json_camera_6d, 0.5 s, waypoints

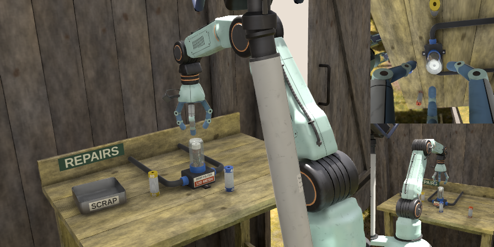R 29 12 1369, 8 96 27, 7 -28 96, 70, tips 0 -45 147, 36 21 147, -36 21 147. Base. Camera 1426, -7 -96 -28
{"arm": {"position": [0.029, 0.012, 1.369], "rotation": [-0.995, 0.057, 0.085, 0.065, -0.279, 0.958], "gripper": 0.070, "thumb": [0.000, -0.045, 0.147], "index": [0.036, 0.021, 0.147], "middle": [-0.036, 0.021, 0.147]}, "base": [0.000, 0.000, 0.000]}

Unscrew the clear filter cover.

{"arm": {"position": [0.033, 0.011, 1.374], "rotation": [-0.943, -0.020, 0.333, 0.324, -0.285, 0.902], "gripper": 0.066, "thumb": [0.000, -0.040, 0.147], "index": [0.035, 0.020, 0.147], "middle": [-0.035, 0.020, 0.147]}, "base": [0.000, 0.000, 0.000]}
